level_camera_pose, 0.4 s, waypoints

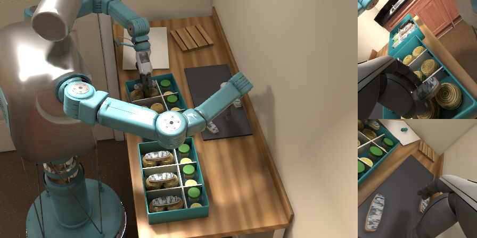R 175 1269 1310, 0 100 0, -10 0 100, 96, tips 15 -11 123, 21 105 124, 4 105 125. L -131 1305 1473, 0 100 0, -32 0 95, 26, tips 16 -27 124, 21 -69 125, 5 -69 125. Base. Camera 1386, 0 71 70, 100 0 0
R544817578500600500490500600096t500500500i500500500m500500500 L467826618500600500468500595026t500500500i500500500m500500500 B500500500

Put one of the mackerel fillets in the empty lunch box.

R544817577t500500501i500501500m500499500 L466828619499600500471500596012t501491498i500506498m500503499
